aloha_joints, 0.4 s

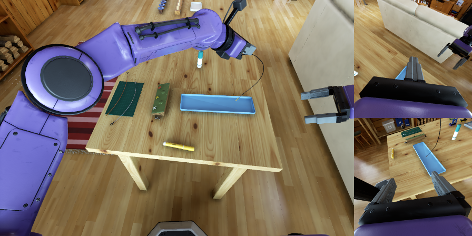R joints 100 90 73 82 122 92 -118, 479 -444 188, 27 81 -53, 95 -31 0, 94. L joints 118 -14 52 51 11 -28 137, 623 -254 310, 33 -82 -48, -93 -38 0, 0. Torso joints 728. Camera 124 -4 635, 59 -2 -81, -4 -100 0
[2.057, -0.238, 0.902, 0.887, 0.199, -0.489, 2.387, 0.00, 1.746, 1.574, 1.272, 1.437, 2.132, 1.612, -2.062, 1.00, 0.728]

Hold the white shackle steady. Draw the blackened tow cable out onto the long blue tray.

[2.019, -0.299, 0.894, 0.796, 0.205, -0.506, 2.395, 0.00, 1.746, 1.574, 1.271, 1.437, 2.133, 1.610, -2.062, 1.00, 0.728]
